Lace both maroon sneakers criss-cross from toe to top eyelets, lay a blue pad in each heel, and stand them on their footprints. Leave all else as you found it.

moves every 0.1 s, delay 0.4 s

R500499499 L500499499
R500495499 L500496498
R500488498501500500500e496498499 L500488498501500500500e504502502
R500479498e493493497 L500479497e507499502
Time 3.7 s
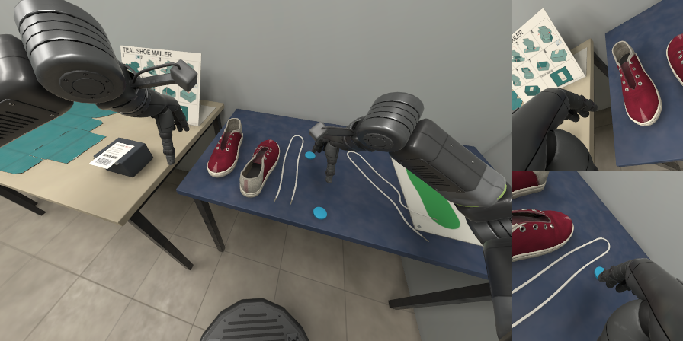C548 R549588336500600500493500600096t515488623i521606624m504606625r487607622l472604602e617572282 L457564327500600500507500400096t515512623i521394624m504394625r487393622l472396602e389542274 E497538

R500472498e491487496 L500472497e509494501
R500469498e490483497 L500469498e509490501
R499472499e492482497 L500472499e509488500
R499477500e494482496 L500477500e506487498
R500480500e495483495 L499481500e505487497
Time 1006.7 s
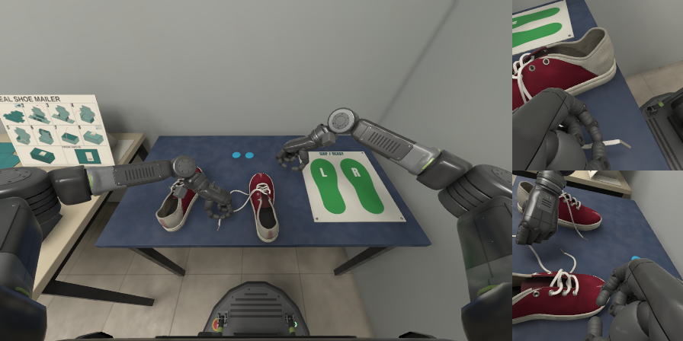C549 R529613348486595473411500546006t518532606i518562608m506544574r490541566l479539559e610570294 L471642315500592460401494485000t518462607i520449608m506456567r490459560l478459554e392569288 E500546

L503491501503481503500e496481498
L503491502503480504500e496479499
L503490502504480504500
L503491501503480504500
L503491501503480504500
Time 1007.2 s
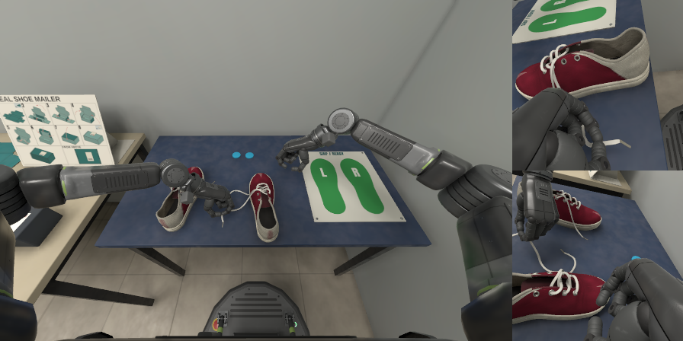C549 R529614348486595473411500546006t518532606i518562608m506544574r490541566l479539559e610570294 L473638316507594467412490453000t518462607i520449608m506456567r490459560l478459554e387562284 E500546

L503491501503480504500
L504491502504480503500
L503491502503480503500
L503490502503480503500
L504490502504480504500
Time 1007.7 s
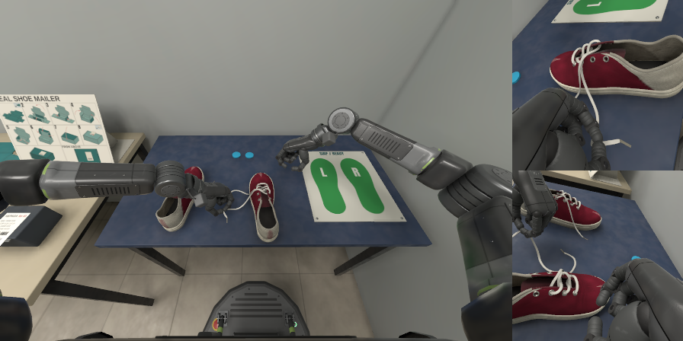C549 R529613348486595473411500546006t518532606i518562608m506544574r490541566l479539559e610570294 L474634318510596475434488426000t518462607i520449608m506456567r490459560l478459554e386555283 E500546

L504491501504481504500
L504491501503480504500
L504491501503480503500
L505491502503480504500e520500518
L505491503504481504500e522498519
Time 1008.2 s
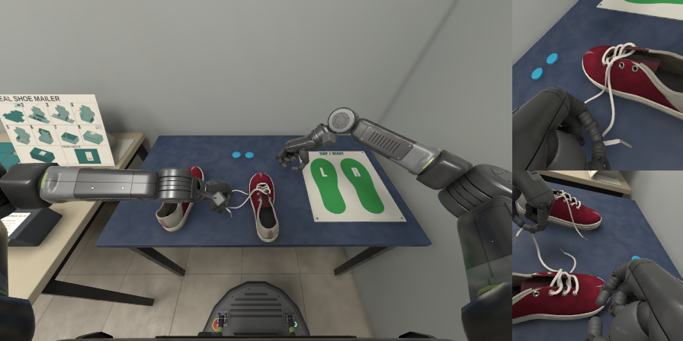C549 R529613348486595473411500546006t518532606i518562608m506544574r490541566l479539559e610570294 L476629319511598485464490407000t518462607i520449608m506456567r490459560l478459554e387558284 E500546

L506491503504481504500
L507492504503481503500
L509493505503480504500
L514495511503482504500
L522497518503485503500
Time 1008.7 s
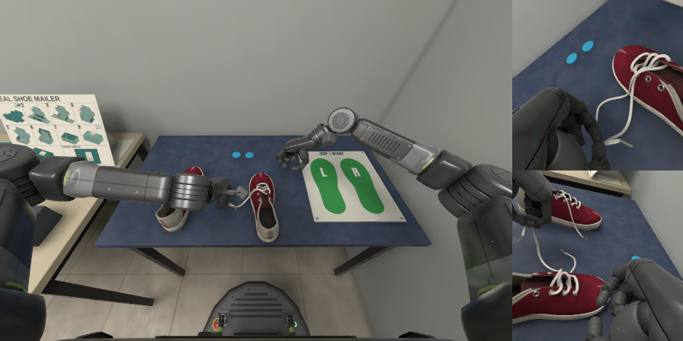C549 R529613348486595473411500546006t518532606i518562608m506544574r490541566l479539559e610570294 L478625321508599494497494400000t518462607i520449608m506456567r490459560l478459554e395559292 E500546

L526500523502489502500e538503518
L525503522e533501514
L518503516
L508502507
hold
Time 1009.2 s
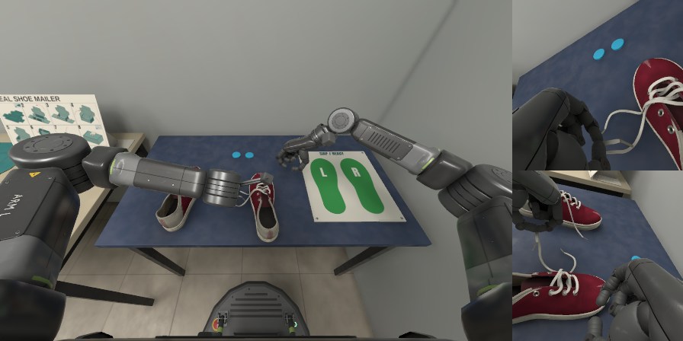C549 R529613348486595473411500546006t518532606i518562608m506544574r490541566l479539559e610570294 L485623328504600501527500404000t518462607i520449608m506456567r490459560l478459554e410561302 E500546

L499499499
hold
hold
hold
hold
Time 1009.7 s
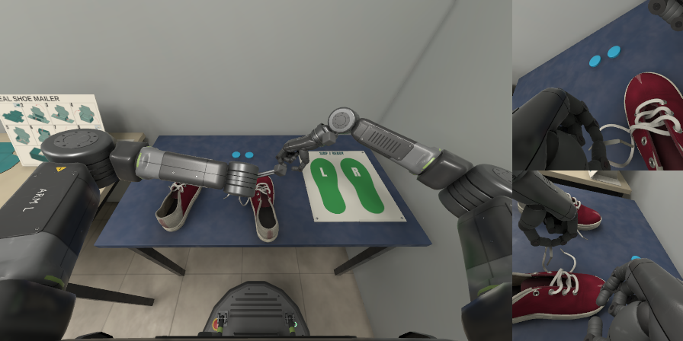C549 R529613347486595473411500546006t518532606i518562608m506544574r490541566l479539559e610570294 L491624333503600501530500405000t518462607i520449608m506456567r490459560l478459554e419561306 E500546

hold
L500499498500495499500
R499499499 L500499498501490498500
L501499497501485498500
L502499497501484498500
L502500498501486498500
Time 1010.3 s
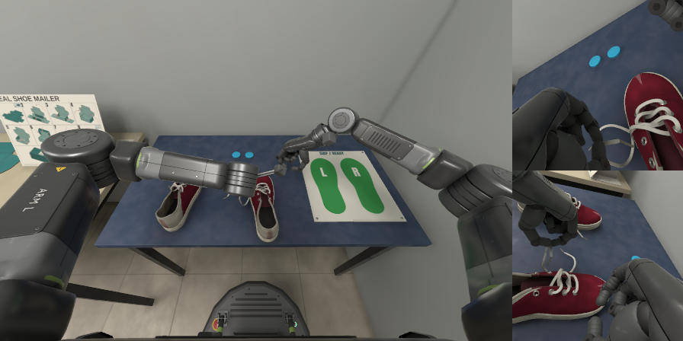C549 R529613347486595473411500546006t518532606i518562608m506544574r490541566l479539559e610570294 L491624333503600501530500405000t518462607i520449608m506456567r490459560l478459554e419561306 E500546

L501500498501490498500
L499499498500494499500
hold
hold
hold
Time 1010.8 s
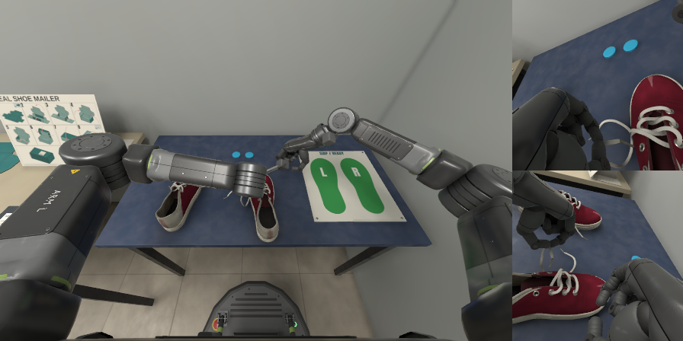C549 R529613347486595473411500546006t518532606i518562608m506544574r490541566l479539559e610570294 L492624333506600504550500413000t518462607i520449608m506456567r490459560l478459554e424565307 E500546

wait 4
L501500500
L503501500
hold
L501500499
hold
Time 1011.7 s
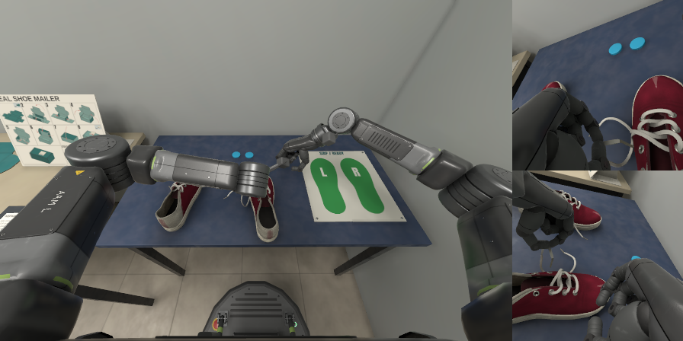C549 R529613347486595473411500546006t518532606i518562608m506544574r490541566l479539559e610570294 L492625332507600504554500416000t518462607i520449608m506456567r490459560l478459554e425566307 E500546

hold
hold
hold
hold
L498499499
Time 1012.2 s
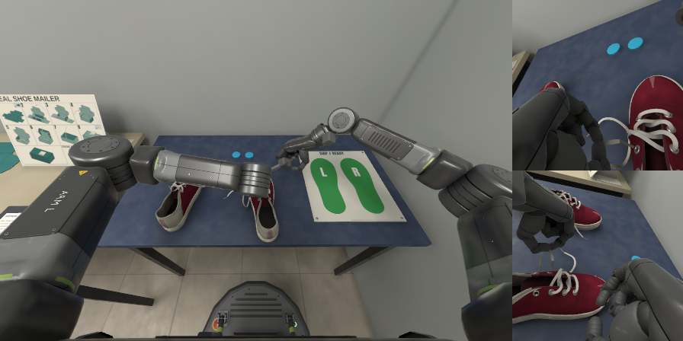C549 R529613347486595473411500546006t518532606i518562608m506544574r490541566l479539559e610570294 L493625333507600504554500416000t518462607i520449608m506456567r490459560l478459554e426566308 E500546

hold
hold
hold
hold
L501500498
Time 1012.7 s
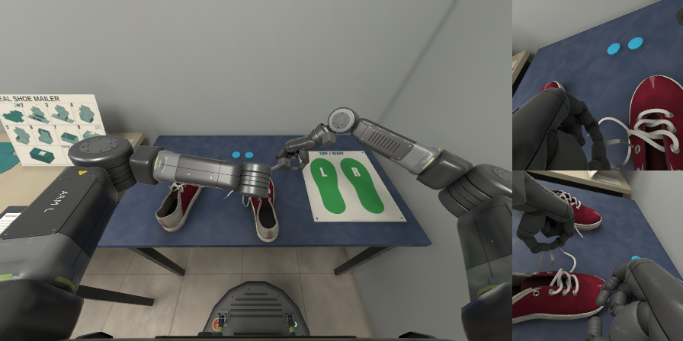C549 R529613347486595473411500546006t518532606i518562608m506544574r490541566l479539559e610570294 L493625333507600504554500416000t518462607i520449608m506456567r490459560l478459554e426566308 E500546

L502500498
hold
hold
L500500499
L502501499e504498501
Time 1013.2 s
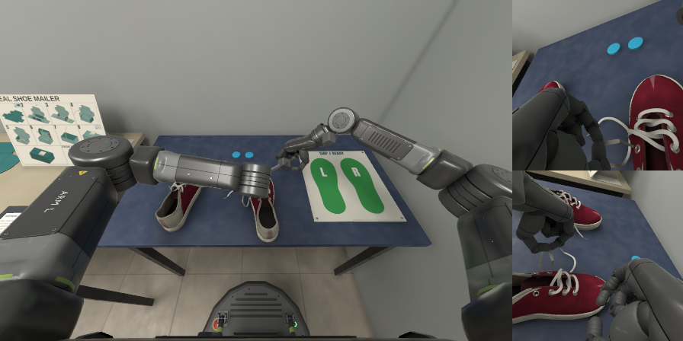C549 R529613347486595473411500546006t518532606i518562608m506544574r490541566l479539559e610570294 L493625332507600504554500416000t518462607i520449608m506456567r490459560l478459554e426566308 E500546

L503502498
L503501498
hold
hold
hold
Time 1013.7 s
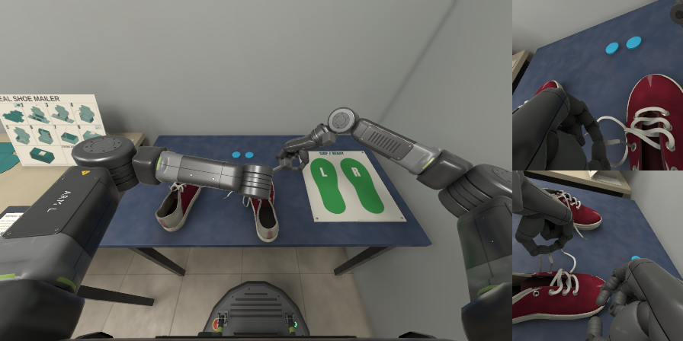C549 R529613347486595473411500546006t518532606i518562608m506544574r490541566l479539559e610570294 L494626332507600504554500416000t518462607i520449608m506456567r490459560l478459554e427566308 E500546

hold
hold
L499501499499500495500
L498503500498499490500
L496505500496499485500
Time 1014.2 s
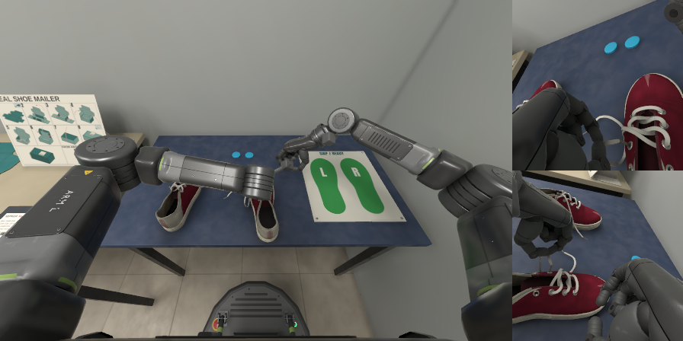C549 R529613347486595473411500546006t518532606i518562608m506544574r490541566l479539559e610570294 L495627332507600504554500416000t518462607i520449608m506456567r490459560l478459554e428566308 E500546

L496505500495499482500
L498506499495500482500
L500506499496501484500
L501505500497505487500e478505489
L501503501498510490500
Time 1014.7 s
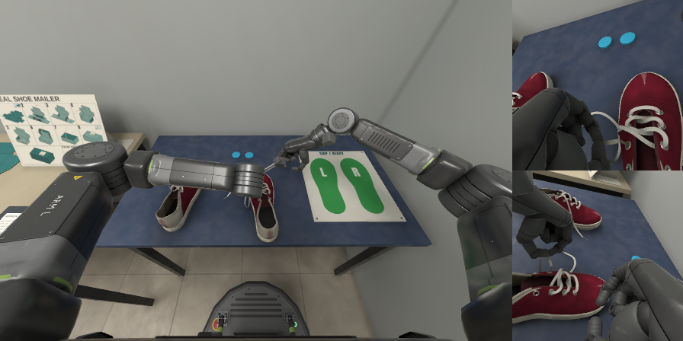C549 R529613347486595473411500546006t518532606i518562608m506544574r490541566l479539559e610570294 L495628332521598500554488417000t518462607i520449608m506456567r490459560l478459554e422569306 E500546

L501502503499515492500
L501502504499518494500
L501502504499519495500
L502501504499520496500
L502500504500520498500
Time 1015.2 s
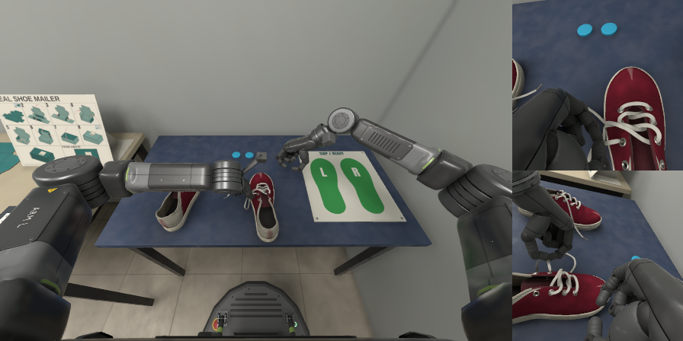C549 R529613348486595473411500546006t518532606i518562608m506544574r490541566l479539559e610570294 L496631332543590491542472414000t518462607i520449608m506456567r490459560l478459554e410573300 E500546

L503500504500519499500e499492501
L505500502501516502500
L508499501502513505500
L508499499507509506500
L506499498511506505500
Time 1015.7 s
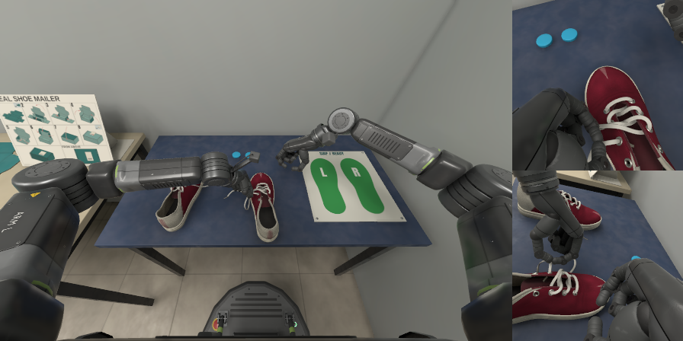C549 R529613348486595473411500546006t518532606i518562608m506544574r490541566l479539559e610570294 L497632334543587476509469405000t518462607i520449608m506456567r490459560l478459554e404572297 E500546

L503499497516504502500
L502499497518503500500
L501499497516502499500
L500499498511501499500
L500499499506500499500
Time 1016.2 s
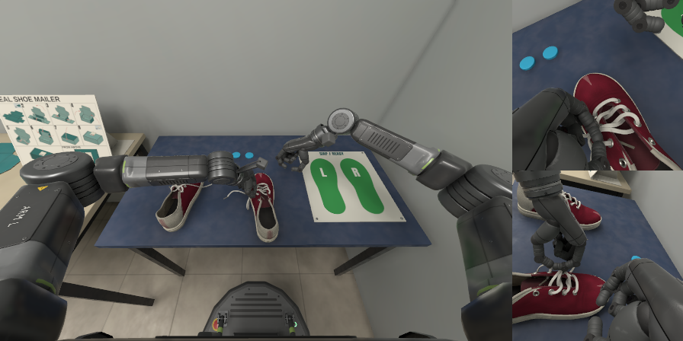C549 R529614348486595473411500546006t518532606i518562608m506544574r490541566l479539559e610570294 L500632335532592478494479402000t518462607i520449608m506456567r490459560l478459554e408570299 E500546

hold
L500499499
hold
hold
L499499499500498496500e496501498
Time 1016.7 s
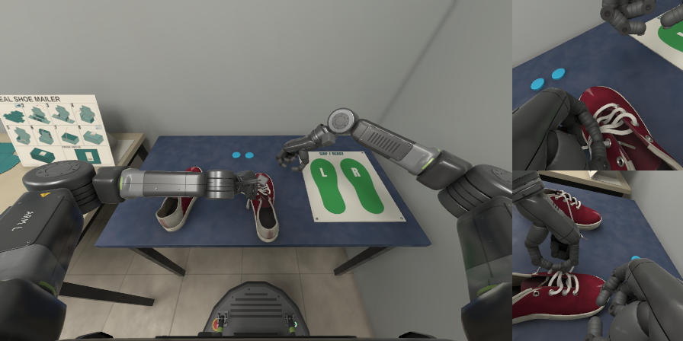C549 R529614348486595473411500546006t518532606i518562608m506544574r490541566l479539559e610570294 L501632335532595496491499400000t518462607i520449608m506456567r490459560l478459554e406574297 E500546

L499500498500496492500
L498501498500495489500
L498501497500494487500
L498502497500495489500
L498501498500496491500
hold
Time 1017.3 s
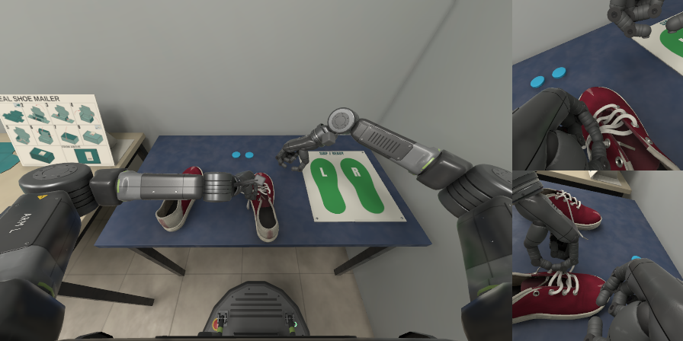C549 R529613347486595473411500546006t518532606i518562608m506544574r490541566l479539559e610570294 L501632335538592497495499400000t518462607i520449608m506456567r490459560l478459554e404574296 E500546

hold
hold
hold
hold
L501499499
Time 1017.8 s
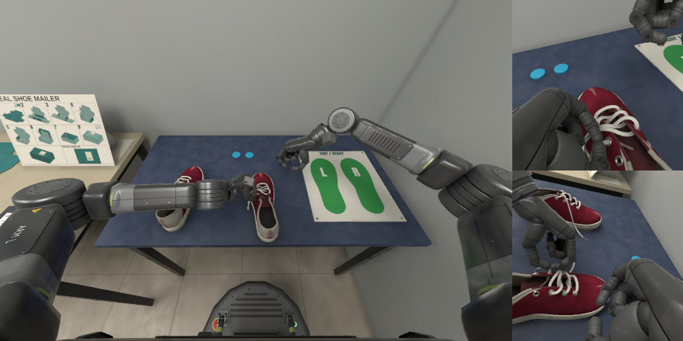C549 R529613348486595473411500546006t518532606i518562608m506544574r490541566l479539559e610570294 L501633334551586501501500400000t518462607i520449608m506456567r490459560l478459554e400580291 E500546

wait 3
L500499499496499500500
L500499500491499500500
L500499501486499501500e505484509
L499500501485500501500
L499499500487500501500
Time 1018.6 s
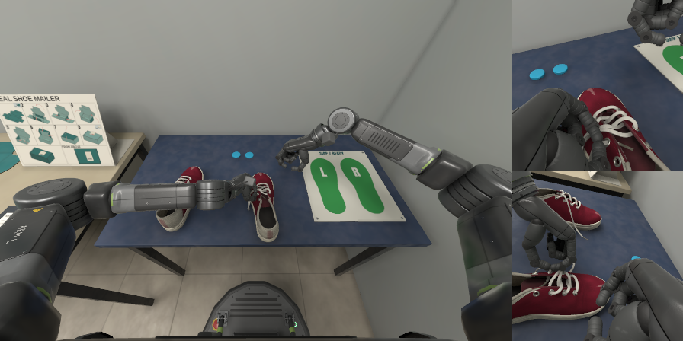C549 R529613348486595473411500546006t518532606i518562608m506544574r490541566l479539559e610570294 L501633334551586501501500400000t518462607i520449608m506456567r490459560l478459554e400581291 E500546

L499500499490500501500
L500499499494500501500
hold
hold
hold
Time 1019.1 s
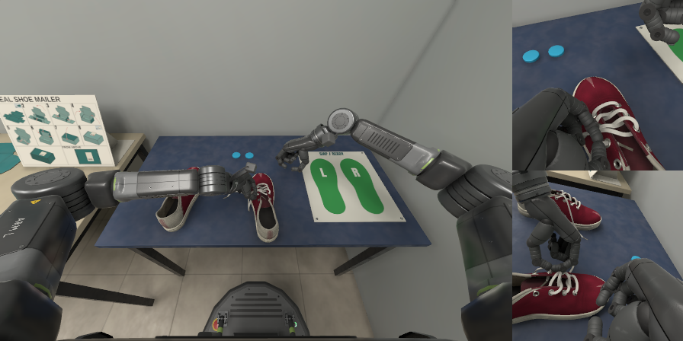C549 R529614348486595473411500546006t518532606i518562608m506544574r490541566l479539559e610570294 L501633334551584484502480402000t518462607i520449608m506456567r490459560l478459554e402575294 E500546

hold
R498500497501504499500
R496502494502508497500
R494503491503513496500
R493504490503516495500
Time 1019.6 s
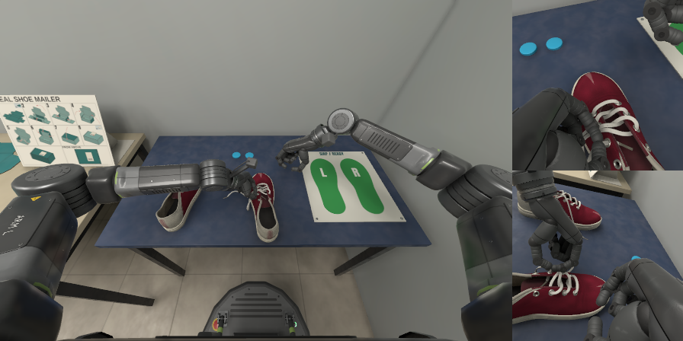C549 R529614348486595473411500546006t518532606i518562608m506544574r490541566l479539559e610570294 L501633334550584479503474403000t518462607i520449608m506456567r490459560l478459554e403574295 E500546

R493505488503518494500
R492505488504518494500
R491505488504519494500e502493500
R491505488504519495500e499495502
R491505488504519495500e495498505
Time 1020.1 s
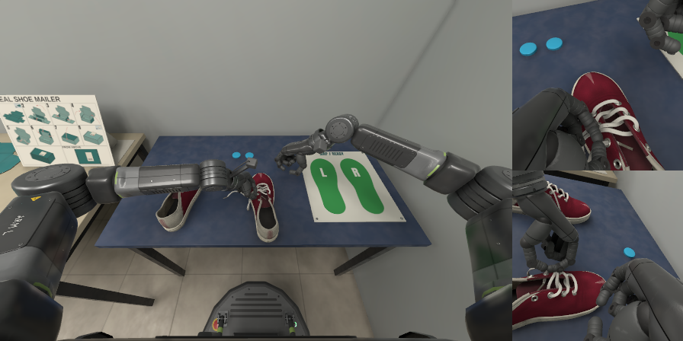C549 R527615345487597478419503559006t518532606i518562608m506544574r490541566l479539559e613569292 L501633334550584479503474403000t518462607i520449608m506456567r490459560l478459554e403574295 E500546

R491505488504519495500
R491506489504519494500
R491505489504519494500
R491505489504519494500
R490505488504519495500
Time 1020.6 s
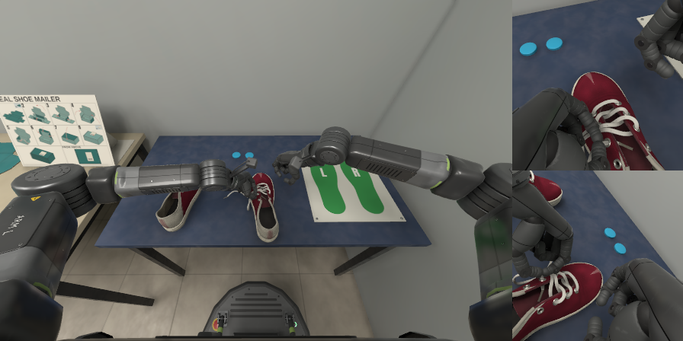C549 R524618340491599488442505582006t518532606i518562608m506544574r490541566l479539559e614566292 L501633334550584479503474403000t518462607i520449608m506456567r490459560l478459554e403574295 E500546

R490507489504519495500
R488508489503518495500 L500499499
R484511491503514495500
R481515494502509497500e470510514
R482518497
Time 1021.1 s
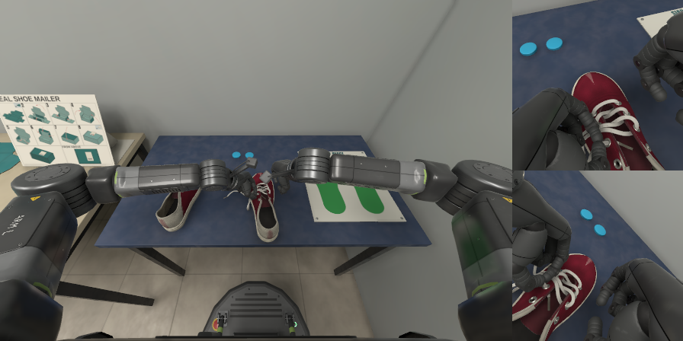C549 R520622335498600497472503596006t518532606i518562608m506544574r490541566l479539559e606570297 L501633334550584479503474403000t518462607i520449608m506456567r490459560l478459554e403574295 E500546

R484517498
R490516499
R496513500500500500500
R500510500
R501508499
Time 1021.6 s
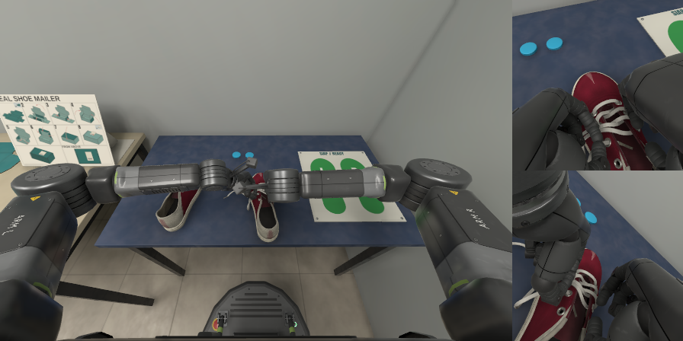C549 R512628331503600501493500600006t518532606i518562608m506544574r490541566l479539559e592576304 L501633334550584479503474403000t518462607i520449608m506456567r490459560l478459554e403574295 E500546

R501505499
hold
hold
Rt500505500i500495500
hold
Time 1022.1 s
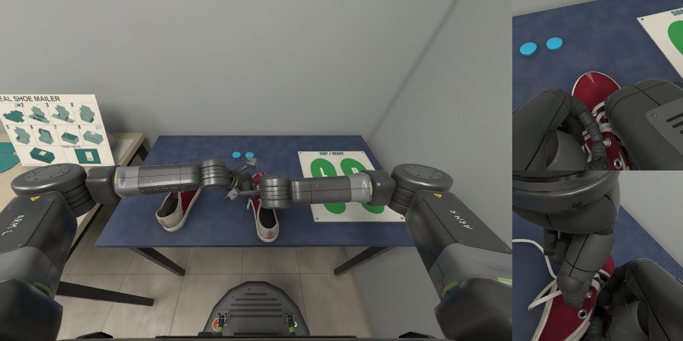C549 R509635331504600501493500600006t518532606i518562608m506544574r490541566l479539559e589580304 L501633334550584479503474403000t518462607i520449608m506456567r490459560l478459554e403574295 E500546

Ri500495500
Ri501495500
Ri501495500
Rt500501500i501495500
Rt500502500i501495499
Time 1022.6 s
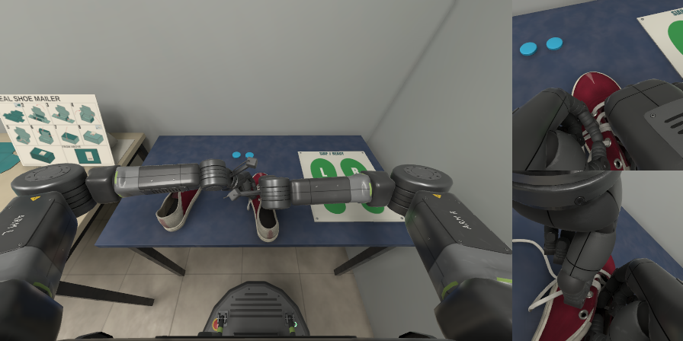C549 R509635332503600501493499600000t518536606i518559608m506543573r490541566l479539559e589580304 L501633334550584479503474403000t518462607i520449608m506456567r490459560l478459554e403574295 E500546

Rt500503500i500495499
Rt500504500i500495499
Rt500504500i501495499
Rt500505499i500499499
Rt500501498i500498498
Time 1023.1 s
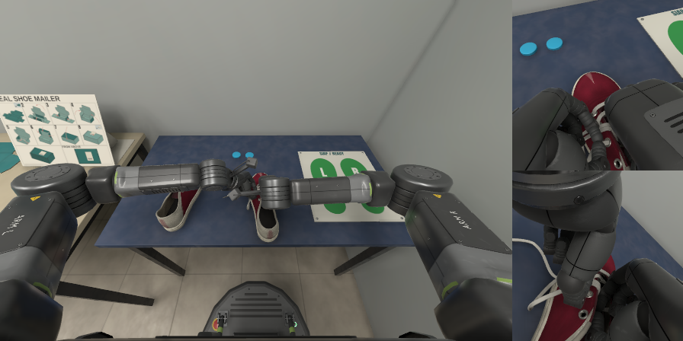C549 R510635332504600501493499600000t518538607i519553608m506544573r490541566l479539559e589580304 L501633334550584479503474403000t518462607i520449608m506456567r490459560l478459554e403574295 E500546

Rt500504497i500495497m500500499r500500499l500501499
Rt501505497i501494497m500500497r500500497l500500497
R501500498
R501498498m500500497r500500497l501500497
R501495498m500500497r500500497
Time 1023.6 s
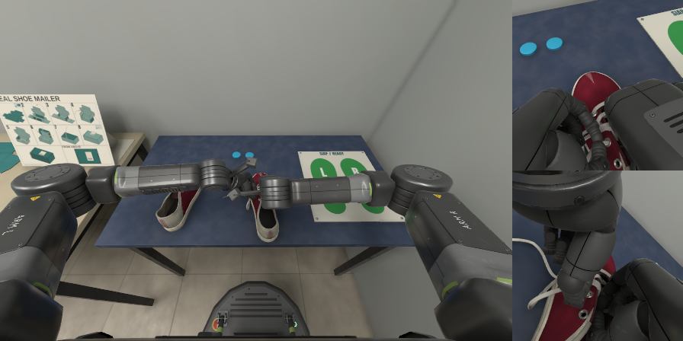C549 R510635332503600501493499600000t517539607i519552609m506544573r490541566l479539559e589580304 L501633334550584479503474403000t518462607i520449608m506456567r490459560l478459554e403574295 E500546

R501494499m500500497l501501498
R500495499m500500497r499500497l500500498
Rm500500497l500500498
R500498499r500501498l500501498
Rm500501498r500501498
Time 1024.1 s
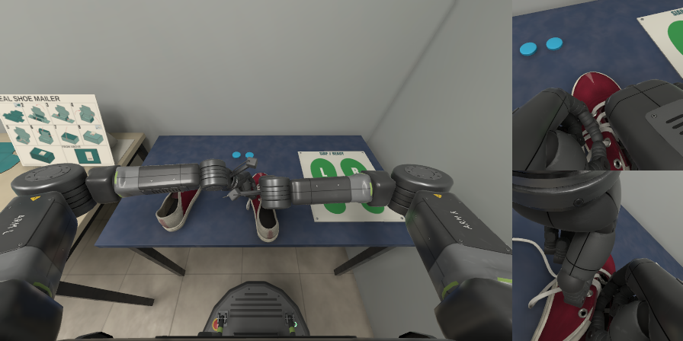C549 R510634331504600500493500600000t517539607i519552609m506544569r491540561l479539555e589580304 L501633334550584479503474403000t518462607i520449608m506456567r490459560l478459554e403574295 E500546

Rl500501499
Rr499501499l500501499
hold
R501499499r500501499
R502499499
hold
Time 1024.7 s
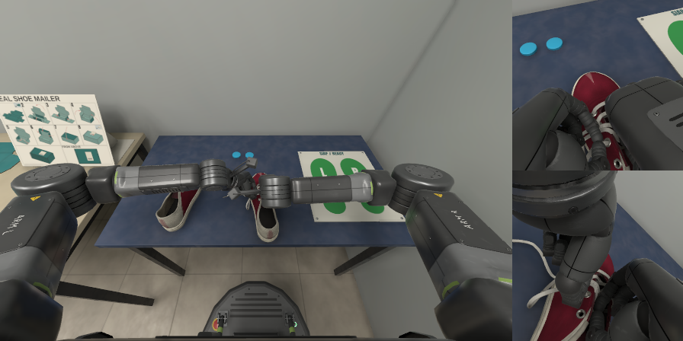C549 R510634331504600500493500600000t517539607i519552609m507545565r490542558l478541552e589579304 L501633334550584479503474403000t518462607i520449608m506456567r490459560l478459554e403574295 E500546

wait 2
Lt500498499i500502498m500500501r500500501l501501501
Lt499501499i499497499m500500503r500500502l500500502
Lt499505499i498491499m500500506r500501505l500500503
Lt499506500i498490500m500500502r500501505l500500503
Lm500500502r500501503
Li499496501m500500502r499500502
L496495499m500500502l500501501
